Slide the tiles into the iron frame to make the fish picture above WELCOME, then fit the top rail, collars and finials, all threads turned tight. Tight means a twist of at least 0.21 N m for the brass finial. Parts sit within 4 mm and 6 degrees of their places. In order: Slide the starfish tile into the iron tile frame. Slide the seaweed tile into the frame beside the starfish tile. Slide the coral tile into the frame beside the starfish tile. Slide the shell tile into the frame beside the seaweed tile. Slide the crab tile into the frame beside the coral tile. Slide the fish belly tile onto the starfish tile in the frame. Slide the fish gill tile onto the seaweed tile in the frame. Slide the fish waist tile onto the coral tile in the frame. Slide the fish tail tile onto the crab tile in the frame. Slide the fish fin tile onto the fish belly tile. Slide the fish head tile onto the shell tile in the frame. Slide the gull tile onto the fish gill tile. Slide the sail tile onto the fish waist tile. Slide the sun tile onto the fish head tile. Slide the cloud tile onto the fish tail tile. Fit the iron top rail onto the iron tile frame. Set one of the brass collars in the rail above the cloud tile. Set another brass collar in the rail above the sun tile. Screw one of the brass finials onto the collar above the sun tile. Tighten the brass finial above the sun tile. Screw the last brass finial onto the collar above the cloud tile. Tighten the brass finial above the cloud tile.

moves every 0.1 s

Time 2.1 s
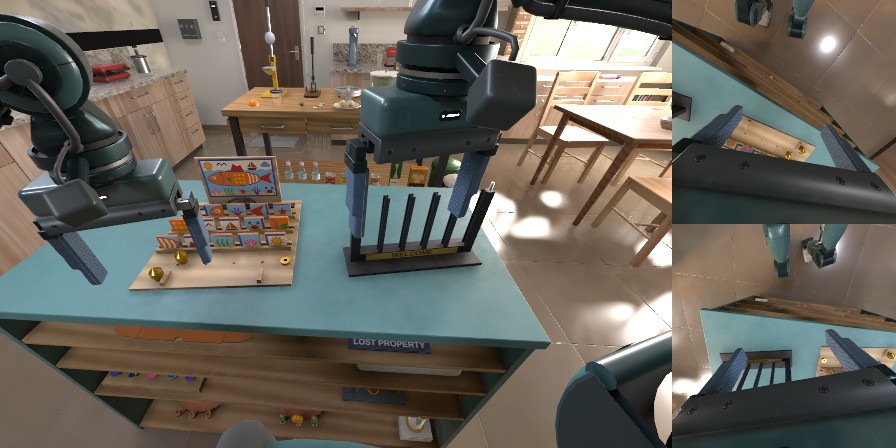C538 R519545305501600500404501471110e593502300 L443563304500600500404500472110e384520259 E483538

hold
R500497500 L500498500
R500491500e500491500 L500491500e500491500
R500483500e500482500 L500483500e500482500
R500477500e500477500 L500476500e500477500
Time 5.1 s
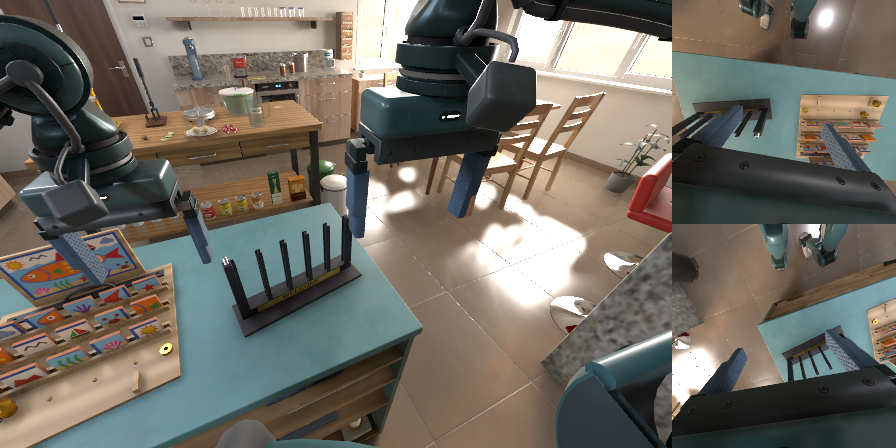C538 R519545305501600500404500471110e590502302 L443563304500600499404500472110e383520255 E483538

B514493426
B513493430
B512494436
B511494444
B509496454
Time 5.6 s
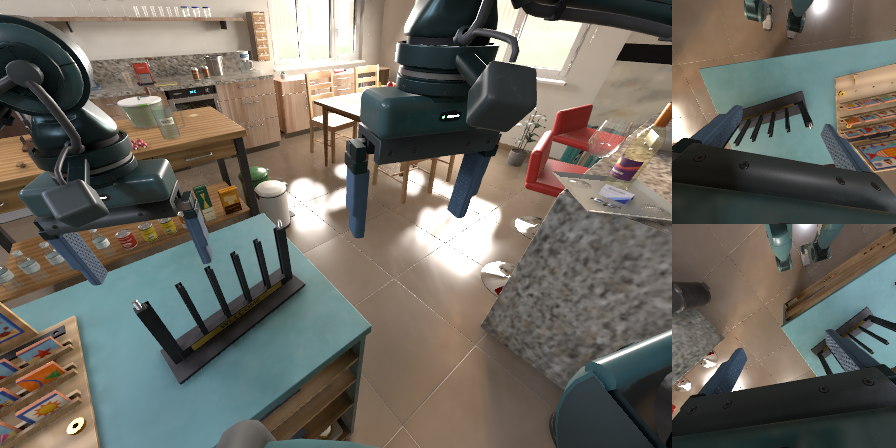C538 R519545305501600500404500471110e591502301 L443563304500600499404500472110e383520257 E483538

B507497465
B505498475
B503498487
hold
hold
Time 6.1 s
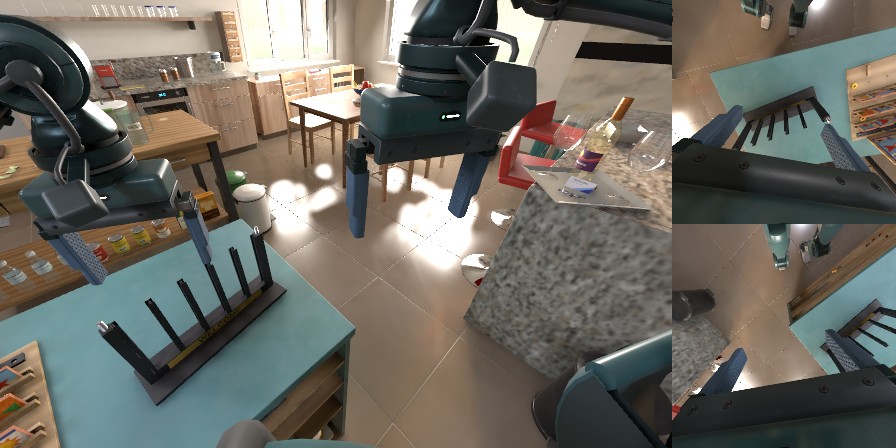C538 R519545305501600500404500471110e593502300 L443563304500600499404500472110e384520259 E483538

hold
hold
hold
E502500
E517501
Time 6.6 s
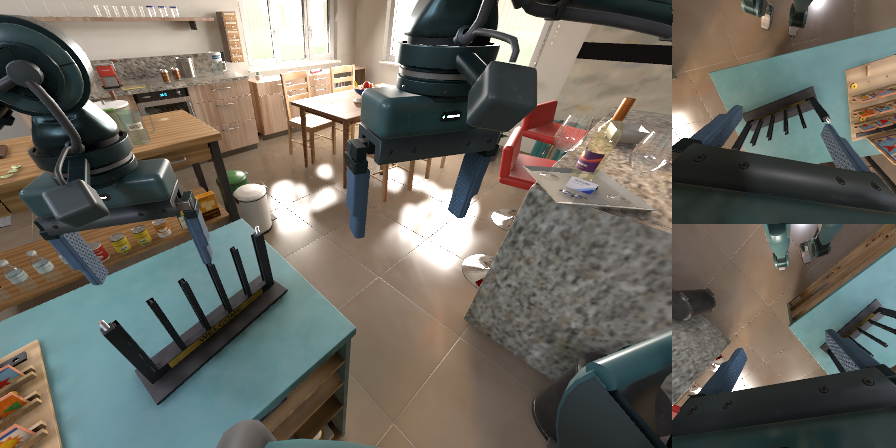C538 R519545305501600500404501472110e593502300 L443563304500600500404500472110e384520260 E484538

E546502
E581504
E612505
E630506
E633506
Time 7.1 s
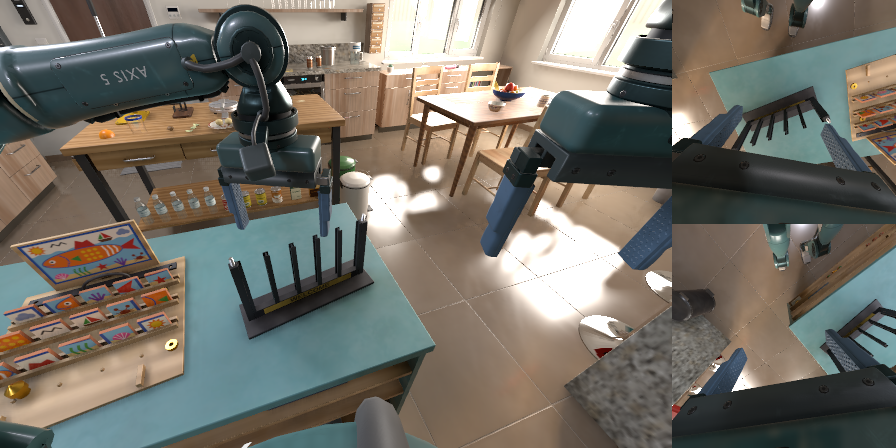C539 R554544286500600499402501520110e617502247 L487563322500600500402500521110e414519310 E512539

E619506
E591505
E554503
hold
hold
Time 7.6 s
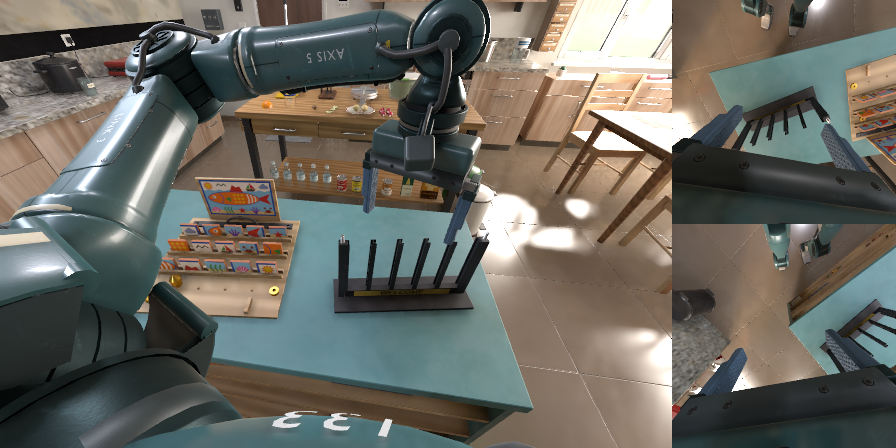C540 R573544261500600499417501555110e617501202 L524562319500600500417500556110e452519336 E534540

hold
hold
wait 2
R510500495 L490503511502496500460
R520500490 L479505523504492500460
R528500486 L469508533506489499460
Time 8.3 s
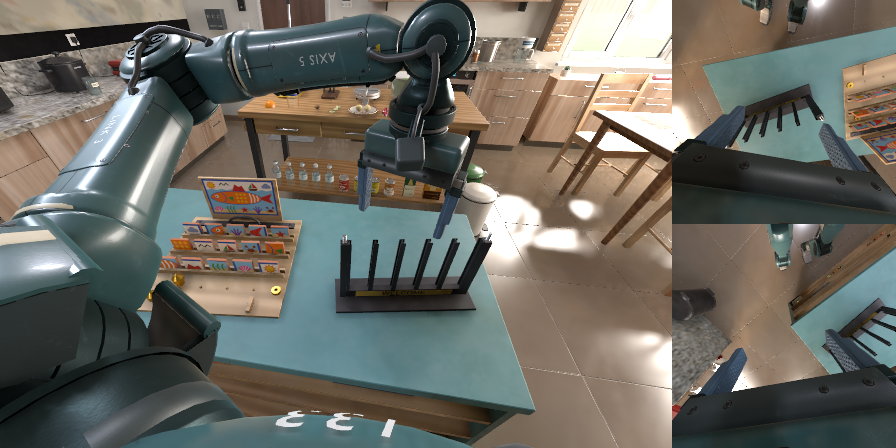C540 R577544259500600499417500556110e618504197 L521563324500600502415499552100e448520337 E534540

R531500484 L463509539508487499460
R527500486 L460510543508486498460
R521500489e502509483 L459510543508486498460e457510490
R511500494 L459510544508486498460
L460509543508486497463
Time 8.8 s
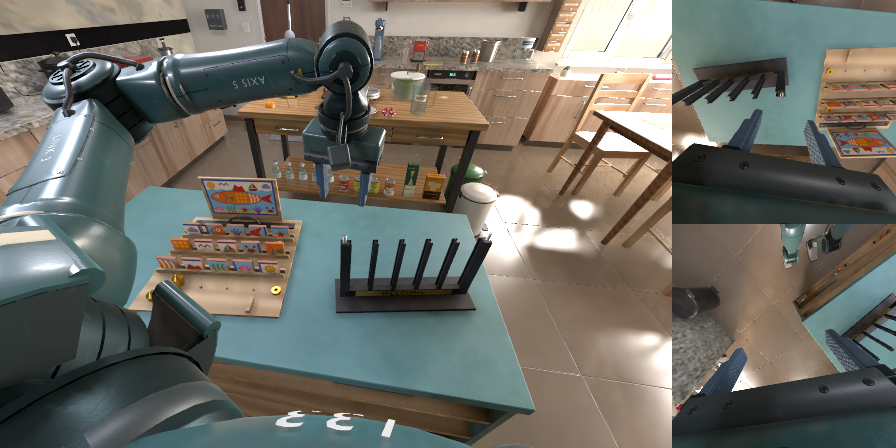C540 R590544252500600499417500556110e620511187 L500568346501599517404496529055e425526333 E534540

L461510542508486497500
R500500501 L463509540508487497500
L469507533506489497500
L477505524505492498500
L487503513503495499500
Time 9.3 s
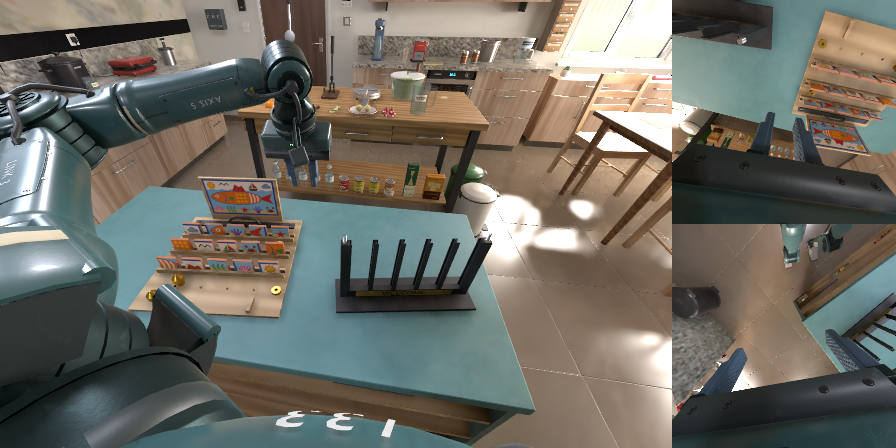C540 R590544252500600499417500556110e620510187 L483573365502596529400500508027e411533326 E534540

hold
hold
hold
hold
L497499505498491497500
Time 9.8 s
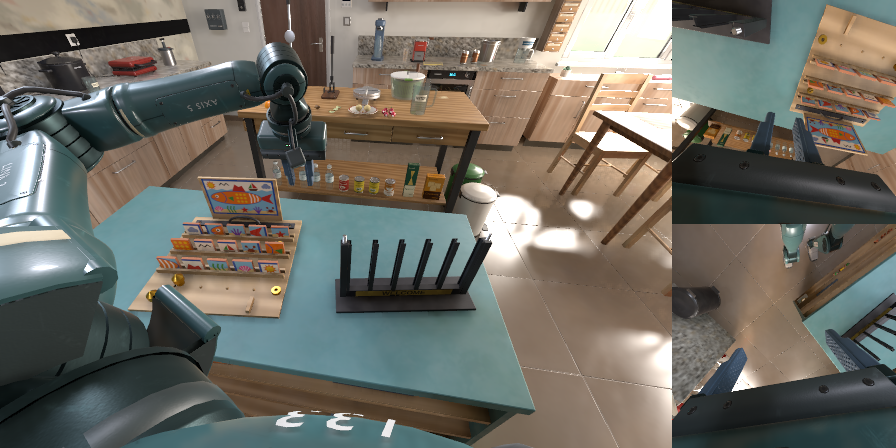C540 R590544252500600499417500556110e620510187 L481573366502596530400500506027e410533326 E534540

L493500510496481494500
L488506516494473493500
R500500500 L484514521494470493500e500501500
L483520523493469493500e500501500
L482523524494469494500
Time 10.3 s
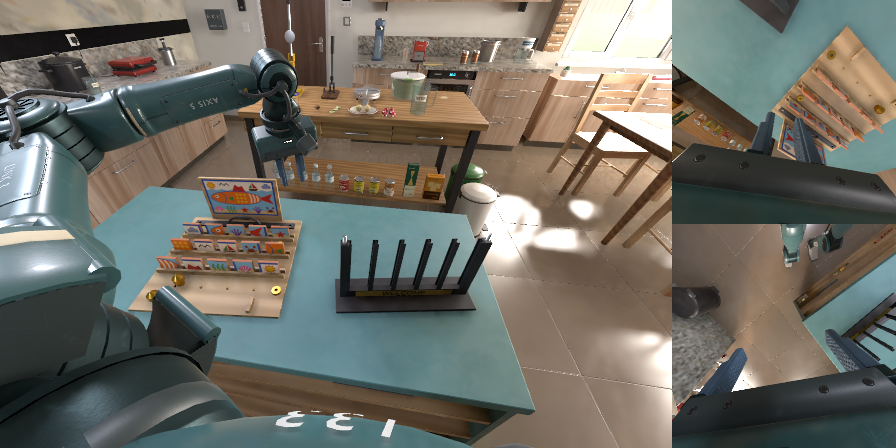C540 R590544252500600499417500556110e620510187 L475578375501598520409510459027e410534326 E534540

L481527525494469495500
L481531526494469495500
L481534526494469496500
L481538525494469497500
L482543524494469498500
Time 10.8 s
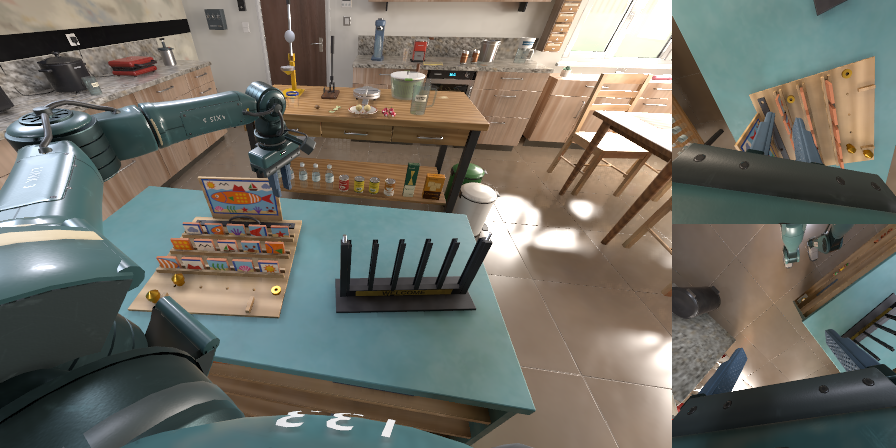C540 R590544252500600499417500556110e620510187 L465595388501600509448508415027e414538328 E534540

L483548524494469498500
L485552520495472499500
L488552516496477500500
L493545510498485500500
L497533505500493500500
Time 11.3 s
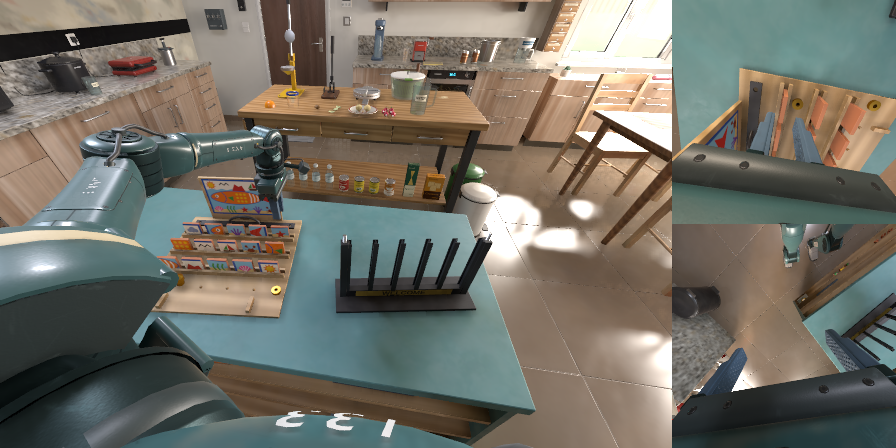C540 R590544252500600499417501556110e620510187 L458621398500600500492500400027e424547333 E534540

L499517501
hold
L500500500
hold
L500501500
L499509499
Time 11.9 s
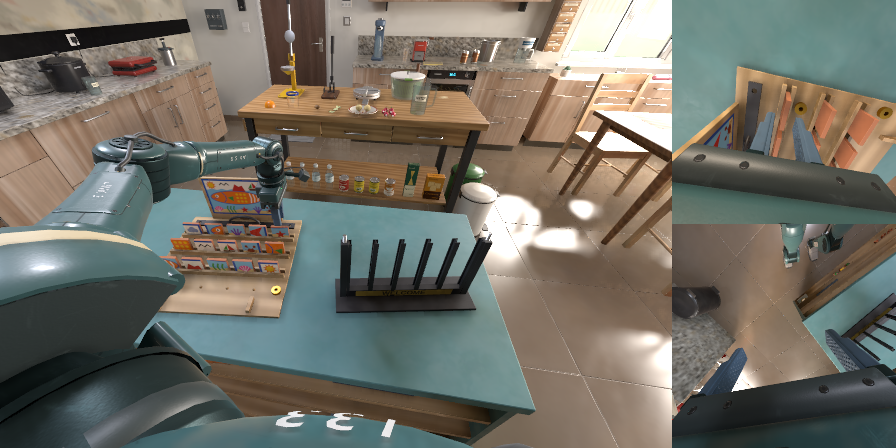C540 R590544252500600499417500556110e620510187 L457626398500600500493500400027e425549334 E534540

L497517498
L498520499
L499518500500499500473e507505503
L500511500
L500503500500500500500
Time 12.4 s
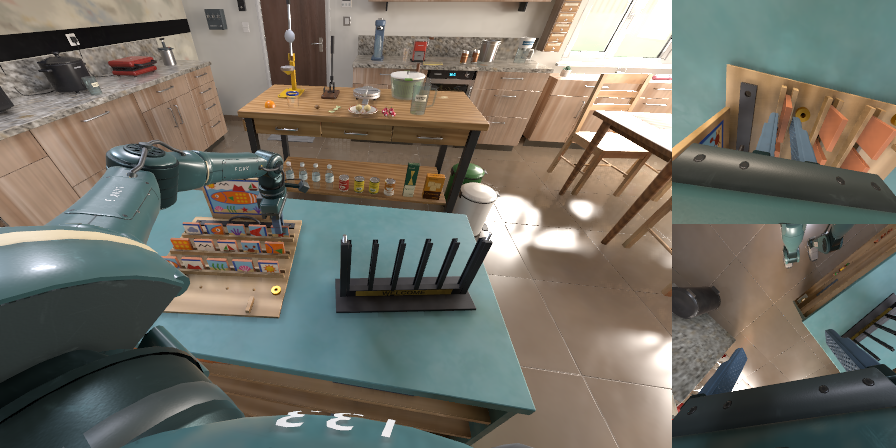C540 R590544252500600499417500556110e620510187 L456634398500600500494500400013e427551334 E534540

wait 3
L500500500
hold
L500498500
L500489500
L500476500
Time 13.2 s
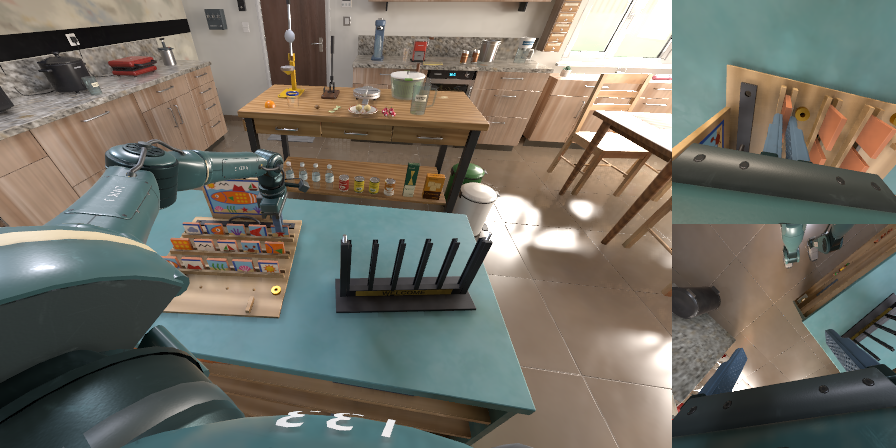C540 R590544252500600499417501556110e620510187 L456632398500600500494500400007e427550334 E534540

L501461500
L504450497
L516446490
L530449481500499500500
L542456475
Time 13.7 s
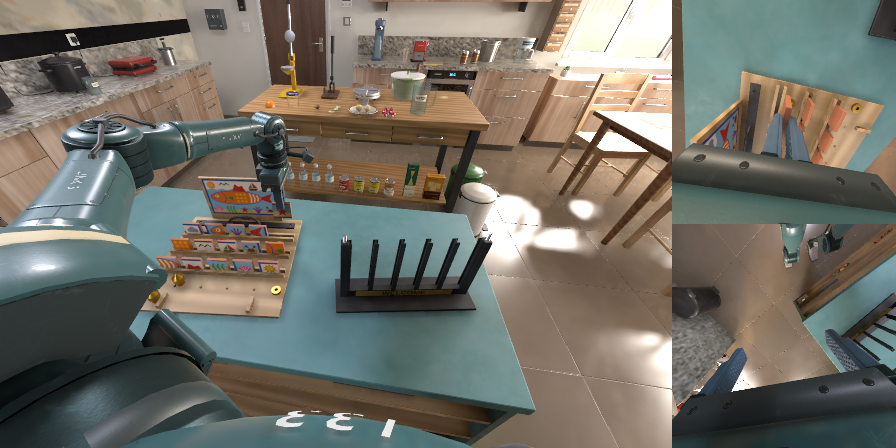C540 R590544252500600499417501556110e620510187 L463608394500600501494501400007e421541332 E534540

L549463471499498500500
L553469469e515485506
L554473468500499500500e518486507
L554477468500499500500
L555479467
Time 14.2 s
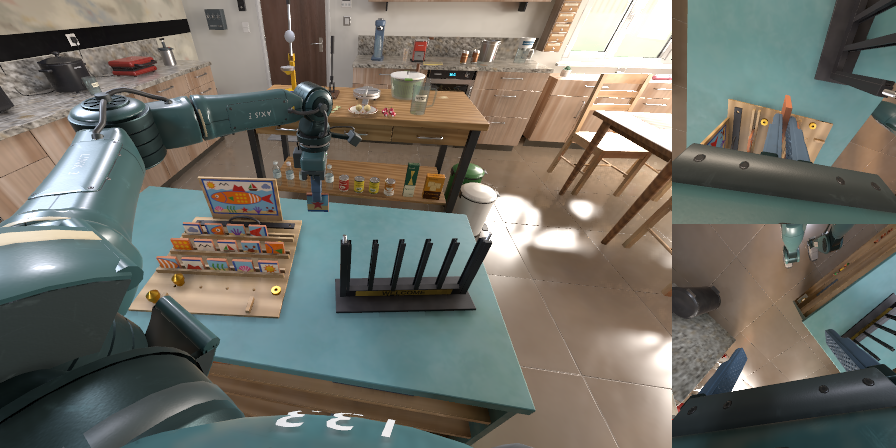C540 R590544252500600499417501556110e620510188 L491591377500600501497501400007e428535335 E534540

L556481467499499500500
L556483467500498500500
L557485466
L557486465500499499500e543488504
L557489466499499499500
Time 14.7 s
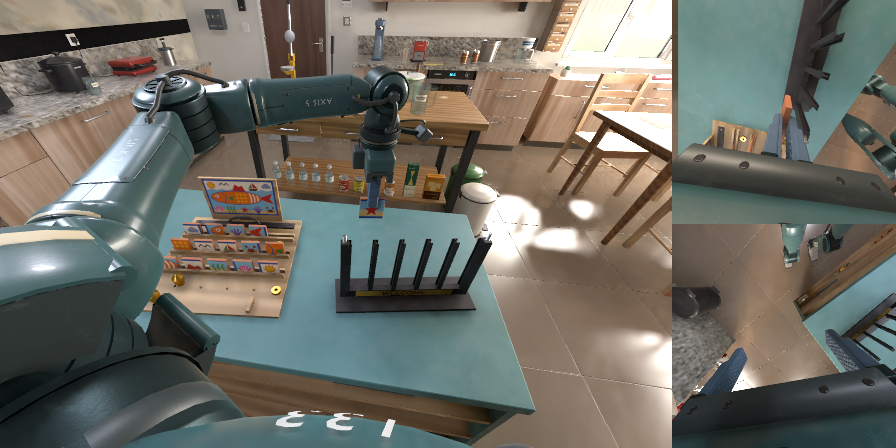C540 R590544252500600499417501556110e620510187 L521582359500600500499500400007e449530339 E534540

L555494467
L544501474500499500500
L532506481
L516506490500499499500
hold
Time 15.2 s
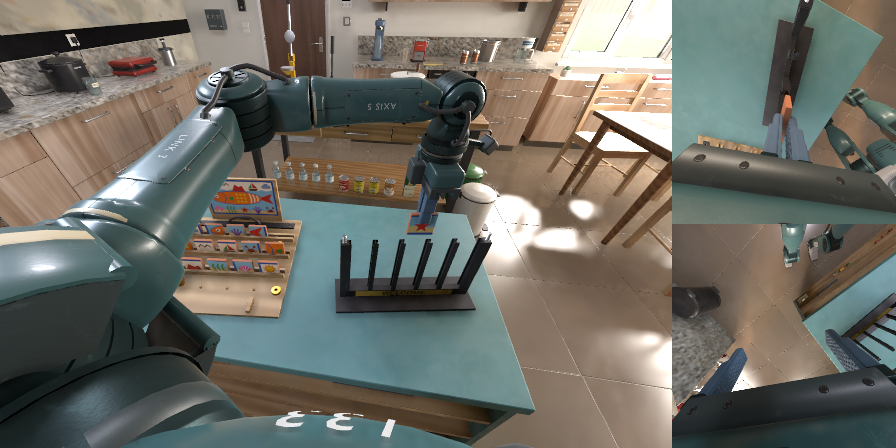C540 R590544252500600499417501556110e620510187 L541583347500600500501500400007e467529338 E534540

hold
hold
L499505502
L498511503500500501500
L498514503
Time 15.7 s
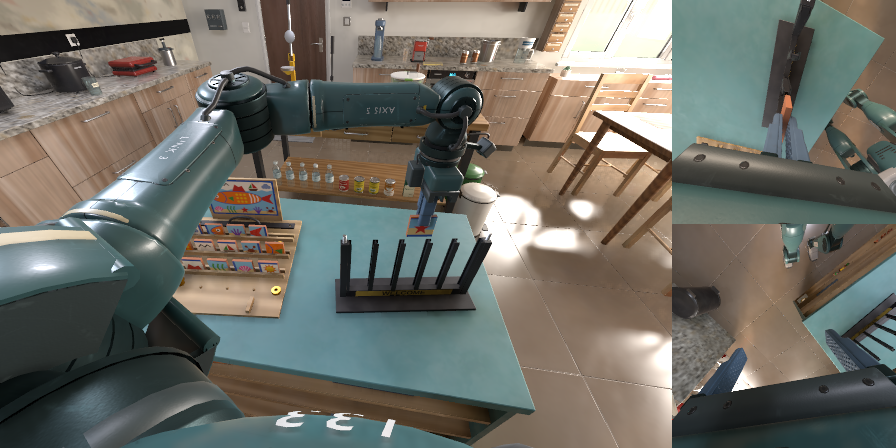C540 R590544252500600499417500556110e620510187 L541585347500600500501500400007e466530338 E534540

L499513501
L500513500
L500514500
L500520500
L500526500
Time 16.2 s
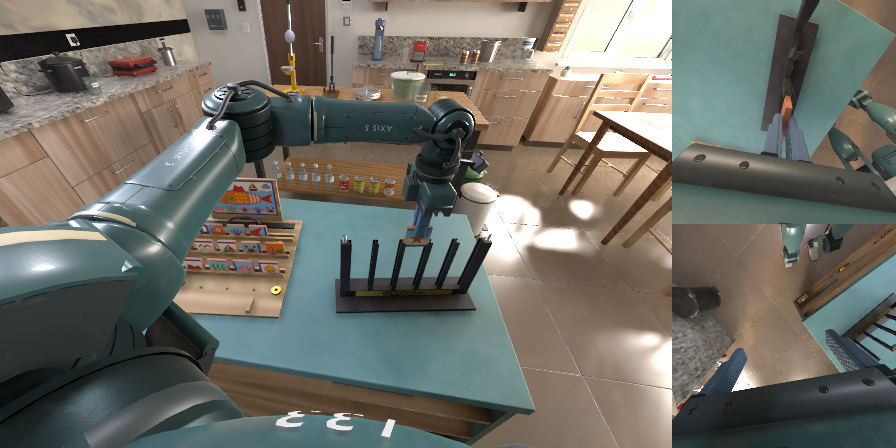C540 R590544252500600499417500556110e620510187 L541593348500600500501500400007e466534339 E534540

L500531500
L500533500
L500535501
L500535501
L500532501e502511499
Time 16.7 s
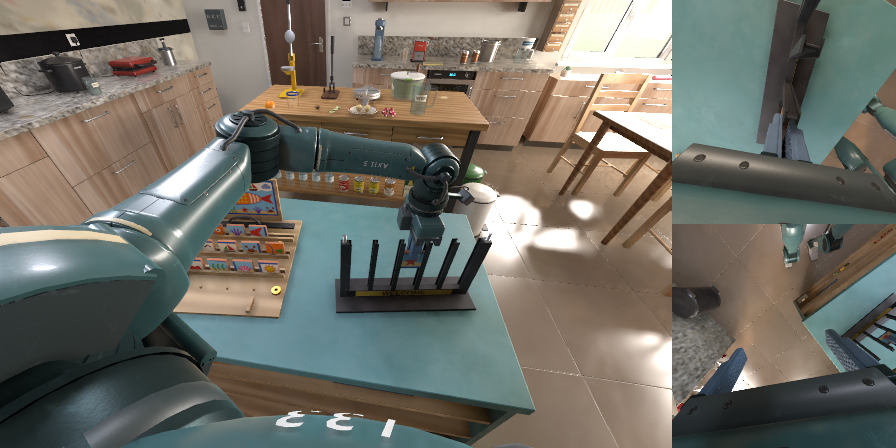C540 R590544252500600499417500556110e620510188 L541611348500600500501500400007e468542339 E534540

L500527501
L500515501
hold
L500500501
hold
L500500501500500500520
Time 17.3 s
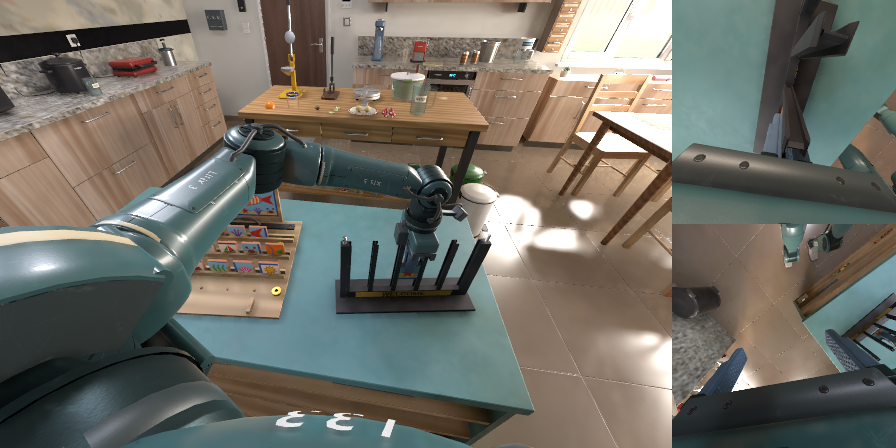C540 R590545252500600499417500556110e620511187 L541619348500600500501500400007e469546339 E534540

hold
hold
hold
L500497499
L500482499
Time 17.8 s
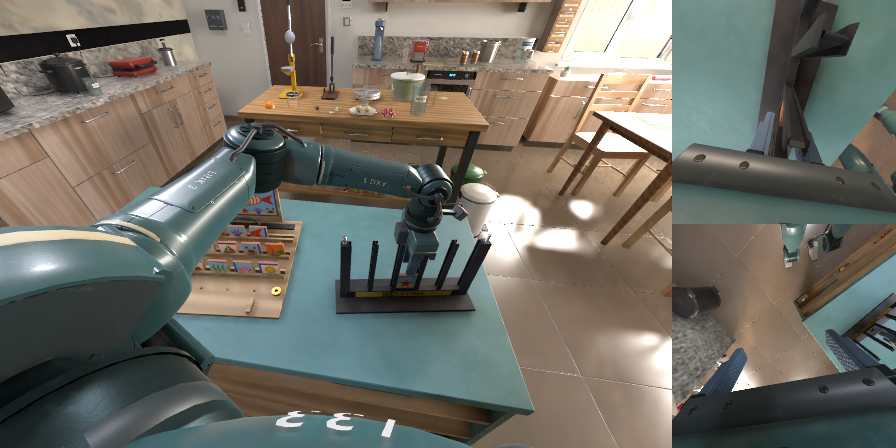C540 R590545252500600499417500556110e620511187 L541618348499600500501500400027e469546339 E534540

L500464500
L500447500
L495441500
L476450503
L453468507500501500500
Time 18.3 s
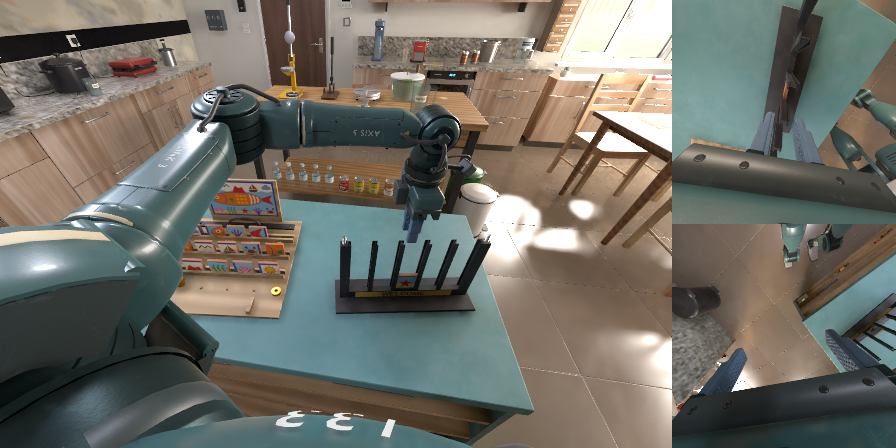C540 R590545252500600499417500556110e620511187 L534592349500600500501500400027e462534340 E534540

L438484510
L434492510500501500500
L432498510
L433502510500502501500
L433505510
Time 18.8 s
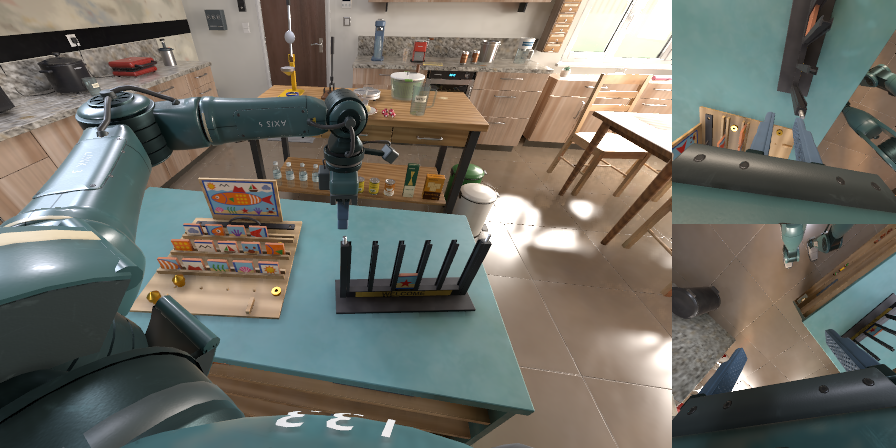C540 R590545252500600499417500556110e620511187 L499590354500600501498501400027e429534335 E534540

L433506510
L433508510499501500500
L433511510
L434513510500501501500
L434515509500501501500
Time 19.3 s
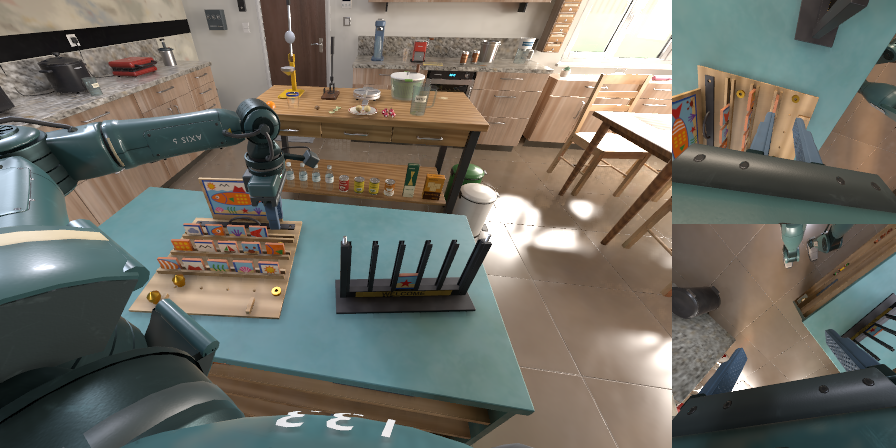C540 R590545252500600499417500556110e620511187 L463595359500600500497500400027e402539320 E534540

L436518509500502501500
L437522509e474509469
L439527509500501500500e479508472
L441532509500501500500e485506476
L449538508e490504484
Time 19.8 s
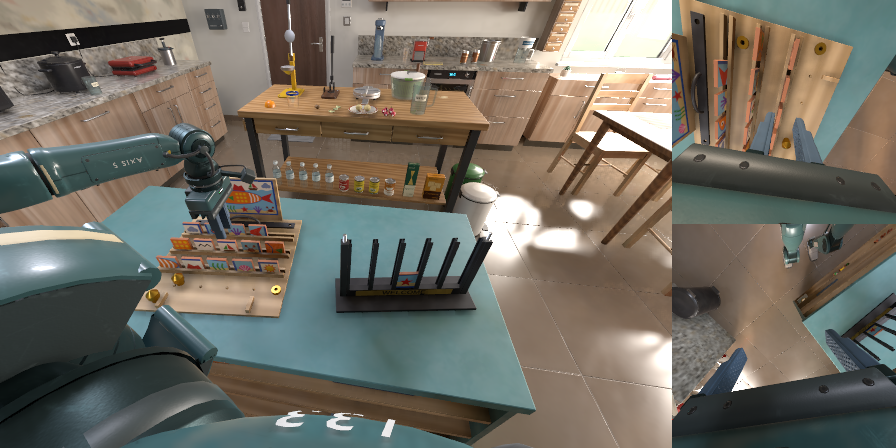C540 R590543252500600499417500556110e620510187 L434606363500600500494500400027e389542303 E534540

Re501501500 L457544506500501501500e495503492
L472542504
L486534503
L495521501
hold
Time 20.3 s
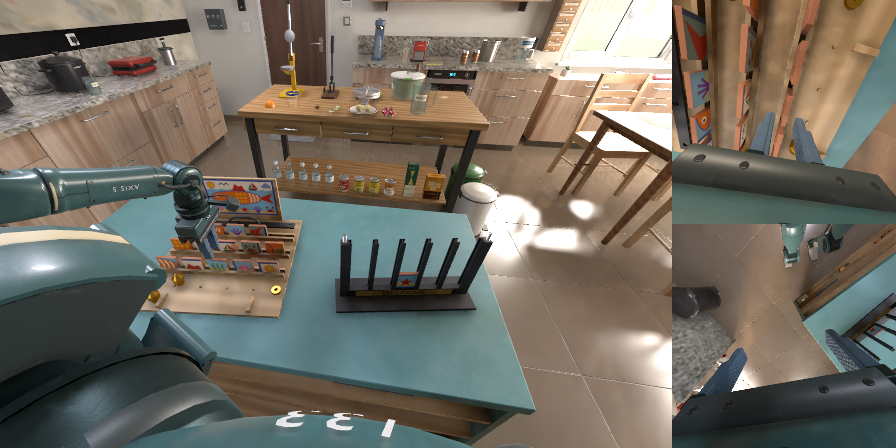C540 R590544252500600499417501556110e620511188 L420625365500600500494500400027e389543303 E534540

L501500500
hold
hold
hold
L502509498
L503518497
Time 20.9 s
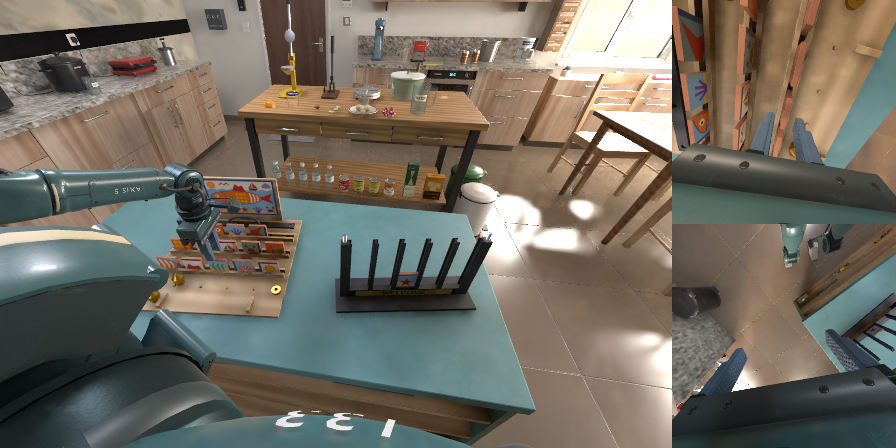C540 R590544252500600499417500556110e620511188 L421628365500600500494500400027e389543303 E534540

L502521498
L501518499500500500473
L500511500
hold
hold
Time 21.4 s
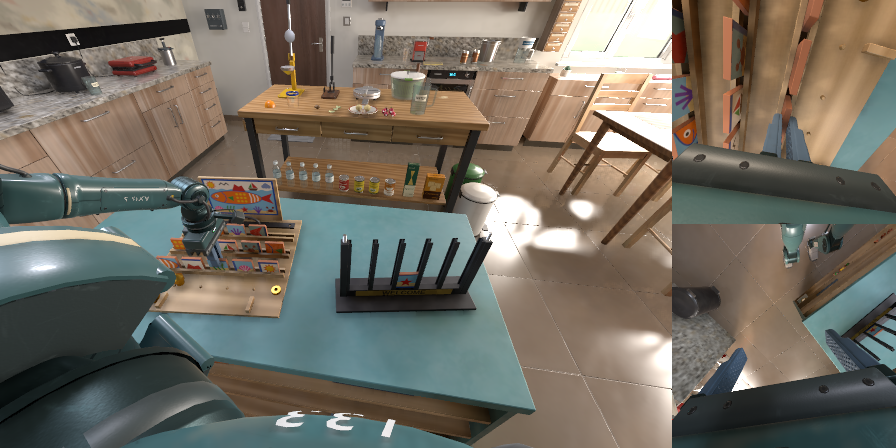C540 R590544252500600499417500556110e620511188 L421634364500600500494500400008e391543306 E534540

hold
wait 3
L500498500
L500489500
L500476500
L500461499
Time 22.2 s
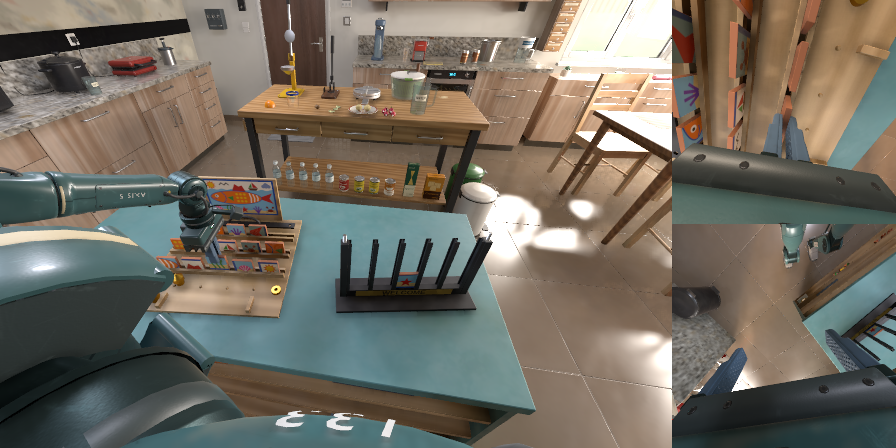C540 R590544252500600499417501556110e620511188 L421629364500600500494500400007e389543304 E534540

L502450498
L512443498500499499500
L525443496e500502498
L538448494499499500500
L549455492
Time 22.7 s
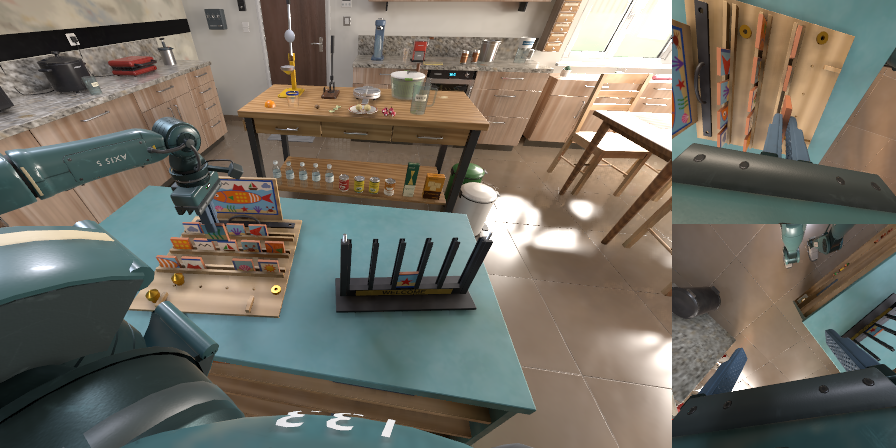C540 R590543252500600499417501556110e620510188 L431600363500600501495501400007e387542301 E534540

L556463491499499500500
L559470491500498500500
L563475490e527490533
L564478490500499500500e532486534
L565482490e536484534
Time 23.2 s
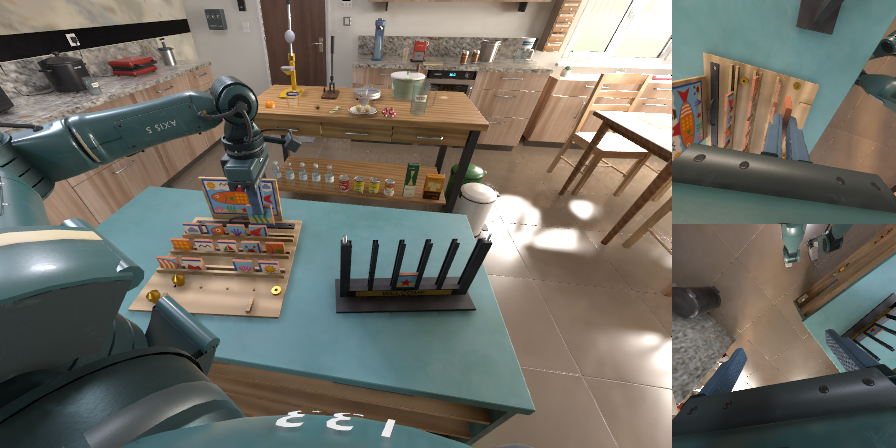C540 R590544252500600499417501556110e620511188 L459586358500600500497500400007e400538317 E534540

L565485490500499499500
L565488489
L567491489500499500500
L567494489500498500500
L567497489e557489521
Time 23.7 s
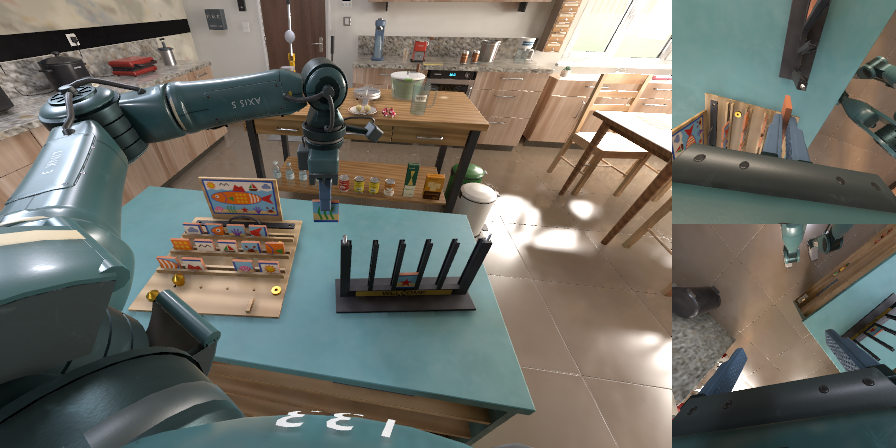C540 R590544252500600499417501556110e620511188 L497579352499600500499500400007e425532334 E534540

L566502489500499499500e558491516
L562506490500499499500e556494511
L548513492500499499500
L532516495
L515512498
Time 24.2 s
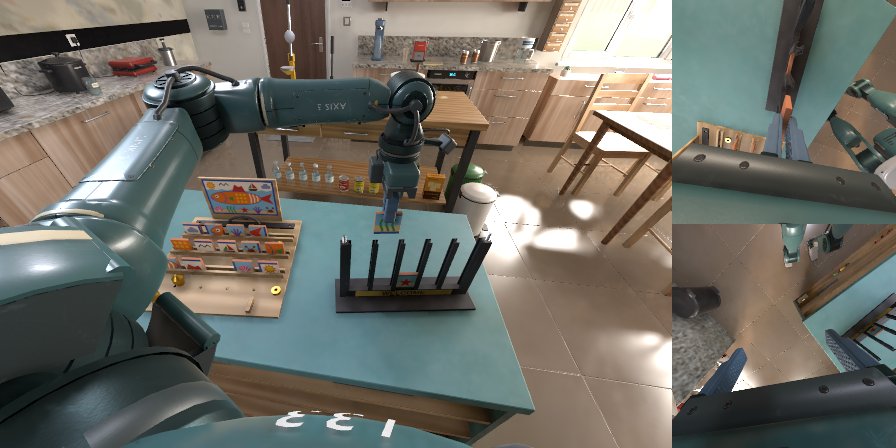C540 R590544252500600499417501556110e620511188 L525583347500600500501500400007e451530339 E534540

hold
L500500501
hold
L500501500
L500504499
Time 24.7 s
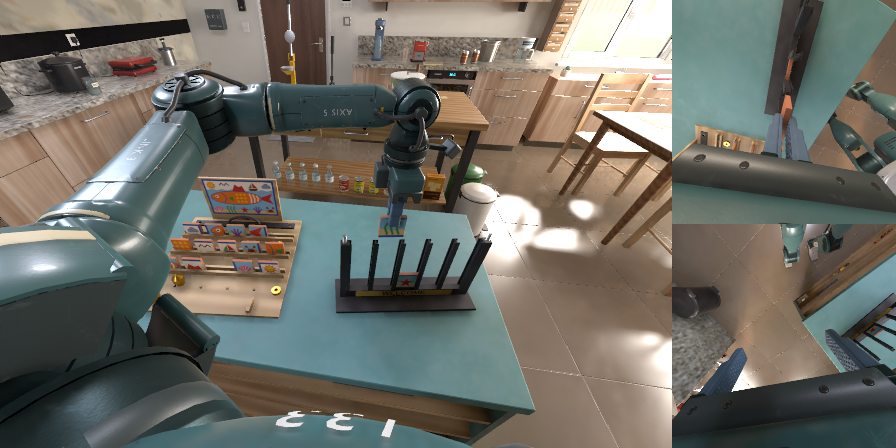C540 R590544252500600499417500556110e620511188 L527585347500600500501500400007e452530339 E534540

L500508499
L500511500
L500513500
L500517500500499500500
L500522500
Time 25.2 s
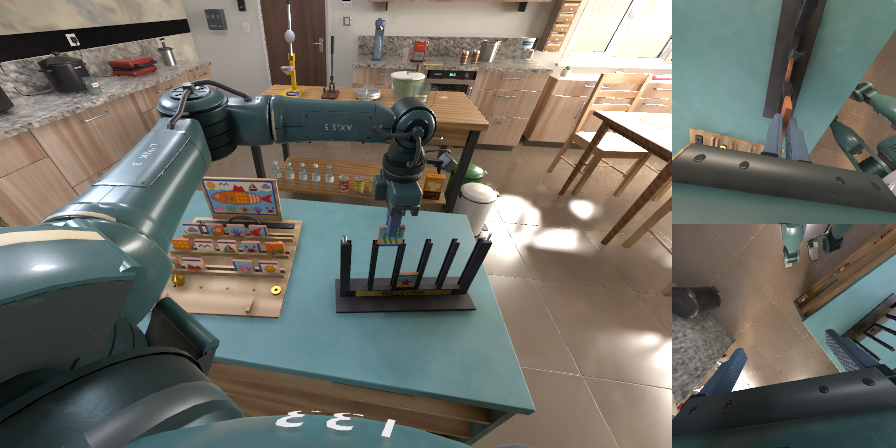C540 R590544252500600499417500556110e620511188 L527592347500600500502500400007e452533340 E534540

L499530500
L500536501
L500539501
L500539500
L500536500
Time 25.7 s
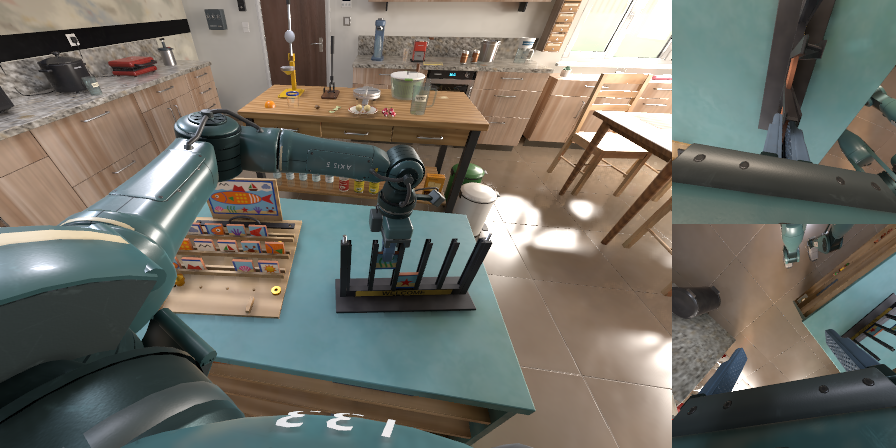C540 R590544252500600499417500556110e620511188 L527612347500600500502500400007e453542340 E534540

L500531500
L500518500
L500506500
hold
hold
L500500500500500500520
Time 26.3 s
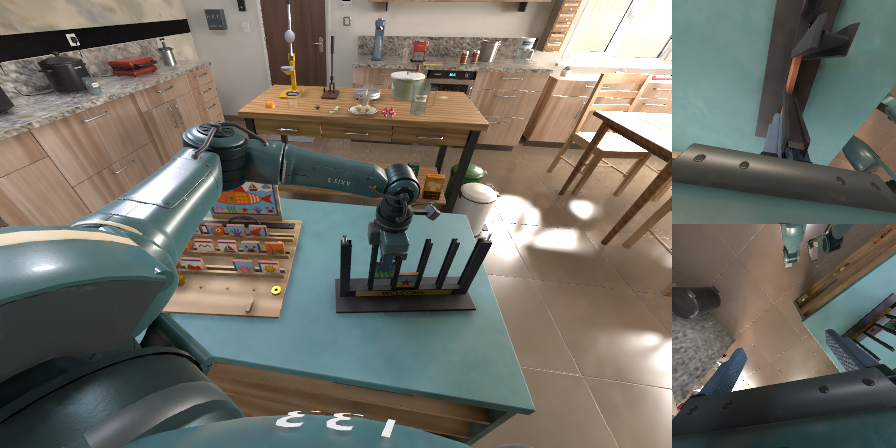C540 R590544252500600499417500556110e620511188 L527618347500600500502500400007e454546340 E534540

hold
hold
hold
hold
hold
L500497500
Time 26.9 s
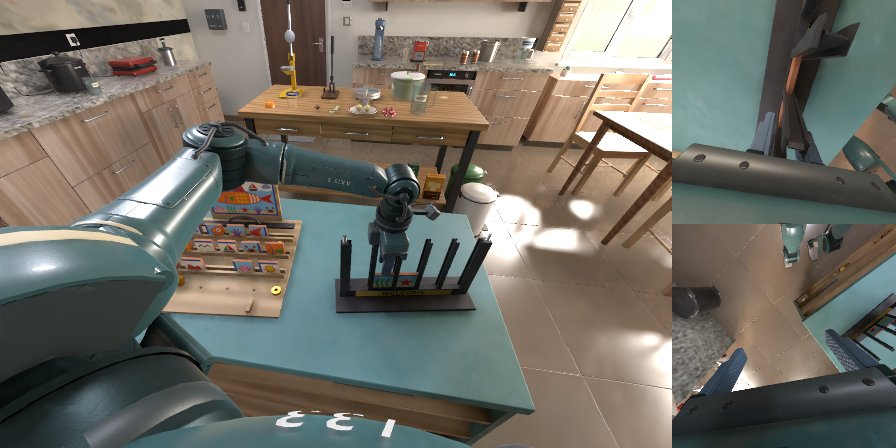C540 R590544252500600499417500556110e620511188 L527618347500600500502500400027e454546340 E534540

L500484500
L500468500e498482501
L500452500
L497445501
L481457509500501501500
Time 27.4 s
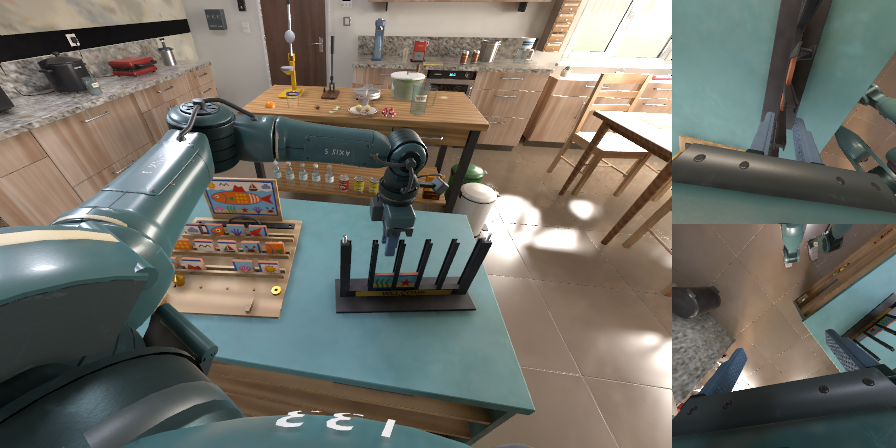C540 R590544252500600499417501556110e620511188 L527603347500600500502500400027e452537340 E534540

L463473518
L450490525500501500500
L445500528500501500500
L443505529500502500500
L444507528
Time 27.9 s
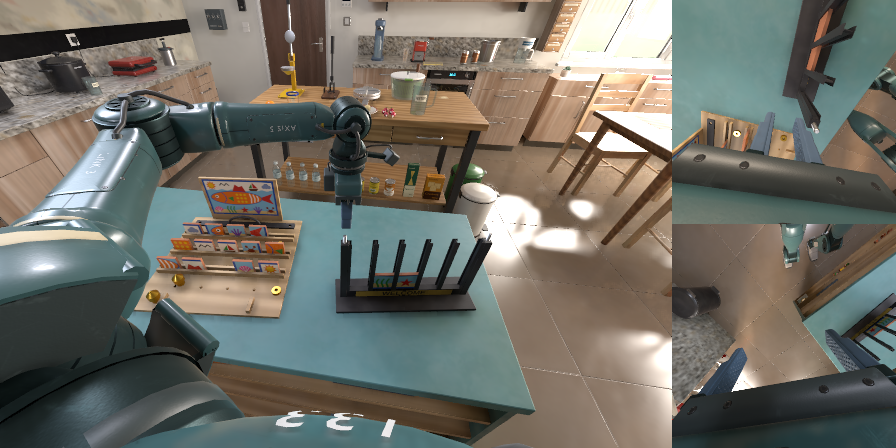C540 R590544252500600499417500556110e620511188 L501594360500600500499500400027e430536336 E534540

L444509527500501501500
L444510528500501501500e468503485
L445511528e472501485
L445512528500501500500
L445514527
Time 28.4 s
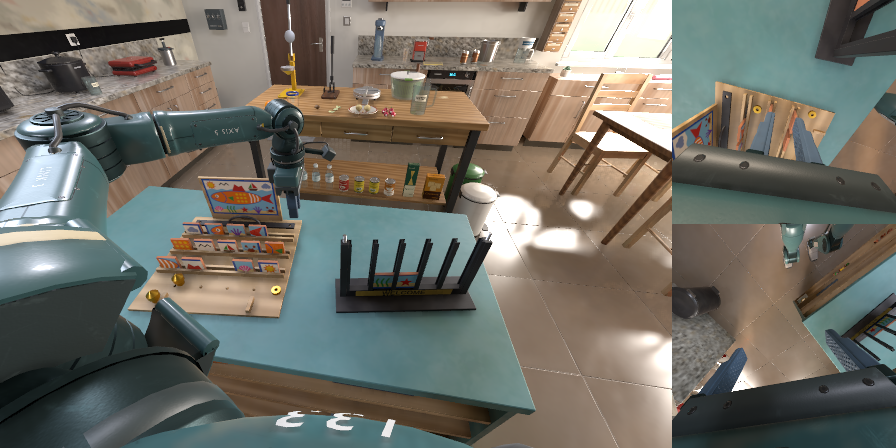C540 R590544252500600499417500556110e620511188 L472599375500600500497500400027e413538328 E534540

L445515527500501500500
L446517527500501500500
L447518526
L447521526500501501500
L448523526500502501500
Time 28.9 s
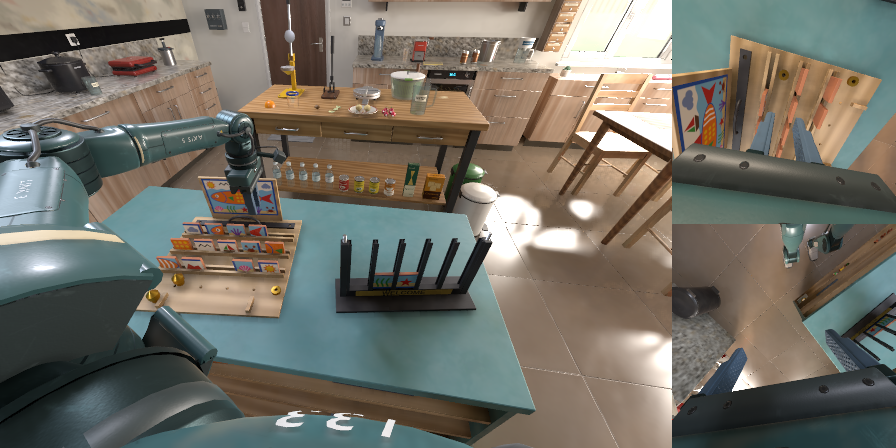C540 R590544252500600499417500556110e620511188 L442608389500600499496499400027e407541324 E534540

L453528525
L458531522501501500500
L470531515501501500500
L483527509
L495517504
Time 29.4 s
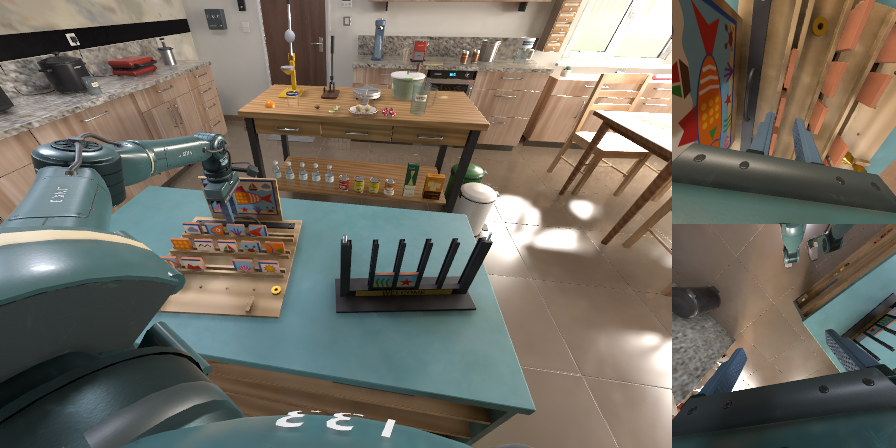C540 R590544252500600499417500556110e620511188 L423624399500600500494500400027e413547327 E534540

hold
hold
L500499500
hold
hold
L499509501
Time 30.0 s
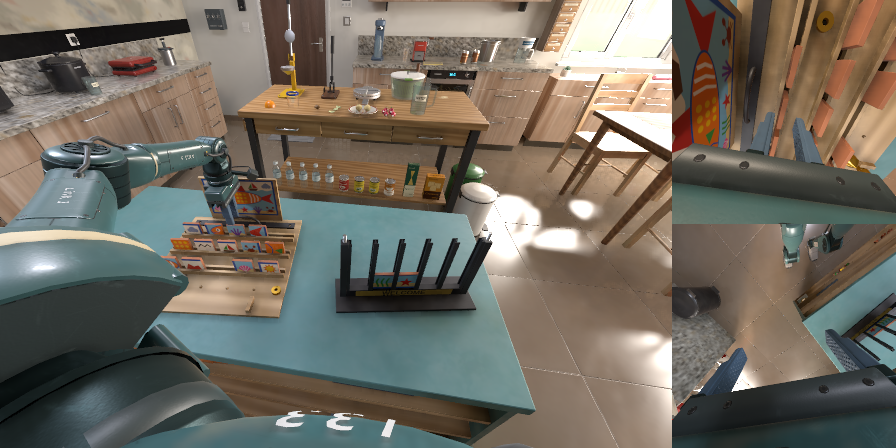C540 R590544252500600499417500556110e620511188 L423625399500600500494500400027e413548328 E534540

L498518502
L498522502
L500519501500500500473
L500511500
hold
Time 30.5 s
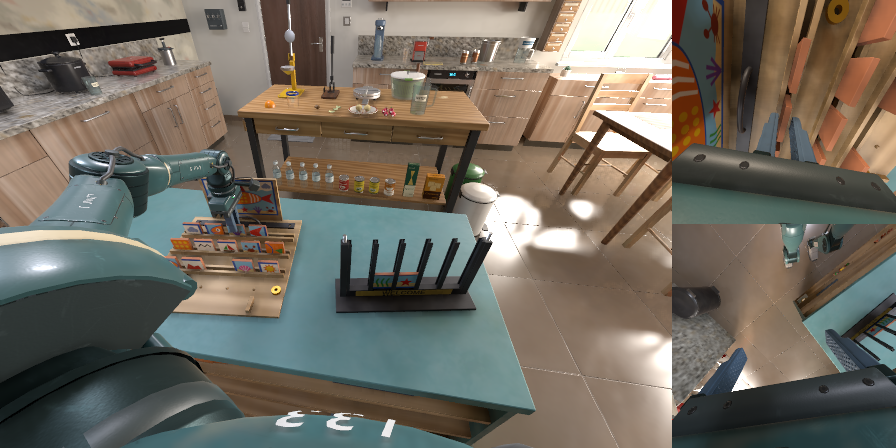C540 R590544252500600499417501556110e620511188 L422634400500600500494500400013e417552329 E534540

L500500500
hold
hold
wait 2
L500498500
L500489500e497491500
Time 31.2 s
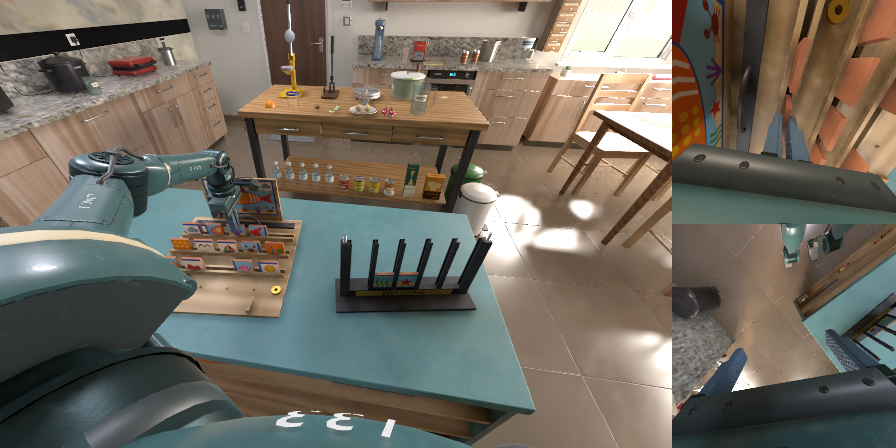C540 R590544252500600499417501556110e620511188 L422633400500600500494500400007e417552329 E534540

L500477500
L501462499
L505452498
L520451492
L537456485
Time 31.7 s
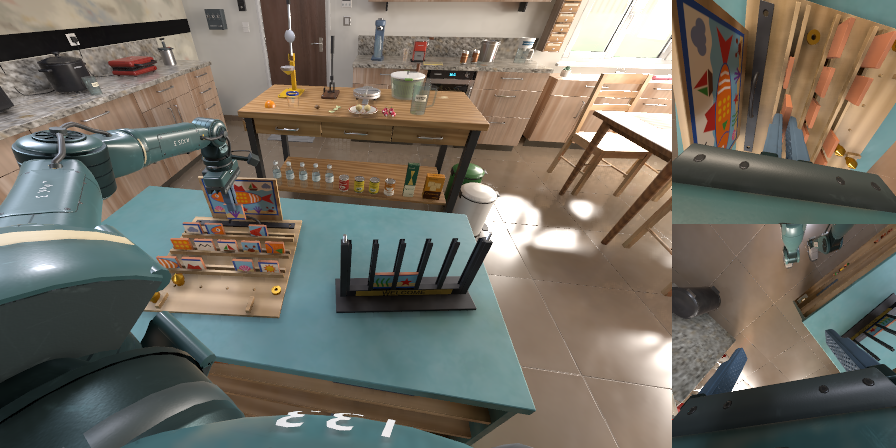C540 R590544252500600499417501556110e620511188 L428612397500600500494500400007e411543326 E534540

L550463481500499501500
L555470479
L558476478499499500500
L559479477499499499500
L560481477e515490509
